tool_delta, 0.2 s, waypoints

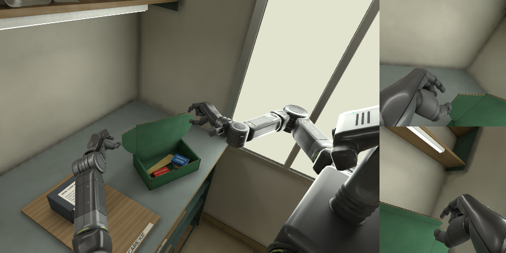R 77 503 774, -60 64 48, -24 -72 66, 14, tips 15 26 124, 16 68 126, 7 43 72, -10 40 64, -22 40 57. L -205 592 673, 48 48 73, 82 5 -57, 14, tips 15 -27 124, 16 -67 125, 7 -44 75, -10 -40 66, -21 -39 60. Base. Camera 1621, 8 58 81, 99 -14 0

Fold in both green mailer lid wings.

R467504494510512512499t500500500i499499500m500500501r500500501l500500501 L500500500500500500499i500500500m500500500r500500500l500500500 B500500500
